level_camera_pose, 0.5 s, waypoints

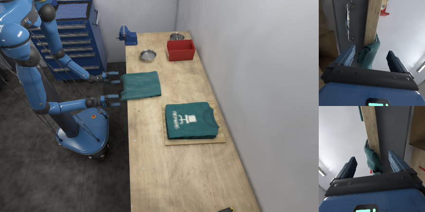R -294 1118 851, 99 0 14, 0 100 0, 93. L -326 1118 1098, 99 0 13, 0 -100 -1, 93. Base. Camera 1991, 2 81 58, 100 -3 0
R426780463599500514500600500093 L418780525599500513500400499093 B500500500

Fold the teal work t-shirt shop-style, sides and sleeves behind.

R435778464599501513499600500093 L427778526599500513500400500093
